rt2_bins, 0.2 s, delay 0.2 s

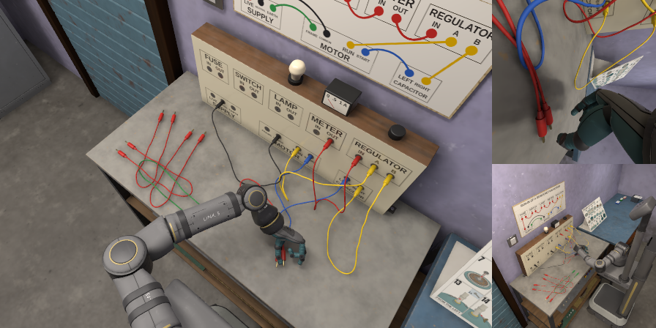R 396 -5 836, -53 -41 -74, 60 -80 1, 24, tips 13 14 104, 13 65 105, 5 36 62. Base. Camera 143 -58 1739, 40 32 -86, 62 -79 0

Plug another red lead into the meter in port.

0 128 128 122 128 128 128 177 128 128 128 128 128 128 128 128 128 128 128 128
